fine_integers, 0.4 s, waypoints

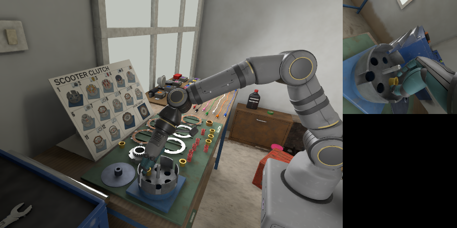R 513 256 887, 22 6 -97, 1 100 6, 17, tips 12 19 104, 13 60 105, 6 37 60. Base. Camera 303 620 1279, 35 -82 -45, -90 -42 7
51301,25640,88654,313,29202,881,1664,1214,1923,10400,1295,5983,10524,559,3711,5959,0,0,0

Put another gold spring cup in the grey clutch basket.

49818,22654,92288,-949,30093,620,2032,1313,1633,10400,1294,6247,10523,558,3625,6267,1,5,-3
